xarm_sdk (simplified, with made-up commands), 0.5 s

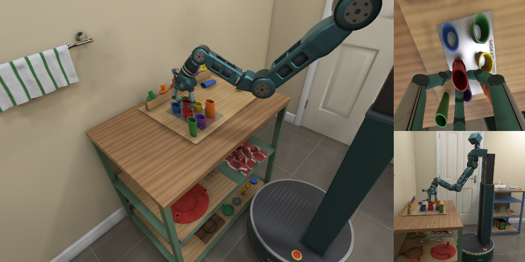R 566 232 101, 8 -4 -100, -67 -74 -3, 30, tips 0 -23 152, 21 12 152, -20 11 152. Base. Camera -109 806 679, 56 -52 -65, -71 -70 -6
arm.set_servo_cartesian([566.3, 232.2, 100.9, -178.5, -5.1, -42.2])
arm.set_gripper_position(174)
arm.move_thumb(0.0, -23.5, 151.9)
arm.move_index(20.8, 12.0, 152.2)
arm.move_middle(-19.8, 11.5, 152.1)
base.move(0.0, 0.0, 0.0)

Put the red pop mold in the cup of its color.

arm.set_servo_cartesian([566.0, 232.1, 95.5, -178.5, -5.1, -42.2])
arm.set_gripper_position(91)
arm.move_thumb(0.0, -17.3, 149.4)
arm.move_index(10.3, 6.0, 147.4)
arm.move_middle(-10.0, 8.0, 148.2)
base.move(0.2, 0.0, 0.0)
